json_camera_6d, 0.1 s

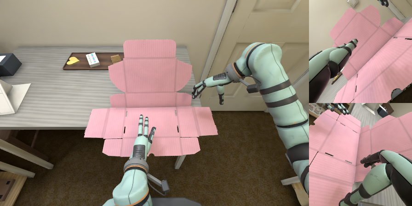R 199 -15 537, 1 71 70, -93 -25 26, 81, tips 13 -10 103, 18 89 104, 3 90 105. L -36 138 504, 0 13 99, 0 99 -13, 25, tips 46 -87 62, 22 -121 81, 3 -129 86. Base. Head 0 43. Camera 1333, 0 -61 -79
{"right": {"position": [0.199, -0.015, 0.537], "rotation": [-0.362, 0.653, -0.665, -0.932, -0.249, 0.263], "gripper": 0.081, "thumb": [0.013, -0.010, 0.103], "index": [0.018, 0.089, 0.104], "middle": [0.003, 0.090, 0.105]}, "left": {"position": [-0.036, 0.138, 0.504], "rotation": [1.000, -0.005, 0.001, 0.005, 0.991, -0.133], "gripper": 0.025, "thumb": [0.046, -0.087, 0.062], "index": [0.022, -0.121, 0.081], "middle": [0.003, -0.129, 0.086]}, "base": [0.000, 0.000, 0.000], "head": [-0.002, 0.753]}

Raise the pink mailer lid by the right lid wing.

{"right": {"position": [0.171, 0.000, 0.543], "rotation": [-0.170, 0.767, -0.619, -0.974, -0.037, 0.223], "gripper": 0.081, "thumb": [0.013, -0.011, 0.104], "index": [0.018, 0.089, 0.104], "middle": [0.003, 0.090, 0.105]}, "left": {"position": [-0.036, 0.138, 0.504], "rotation": [1.000, -0.005, 0.001, 0.005, 0.991, -0.132], "gripper": 0.025, "thumb": [0.046, -0.087, 0.063], "index": [0.023, -0.120, 0.082], "middle": [0.003, -0.129, 0.086]}, "base": [0.000, 0.000, 0.000], "head": [-0.003, 0.753]}
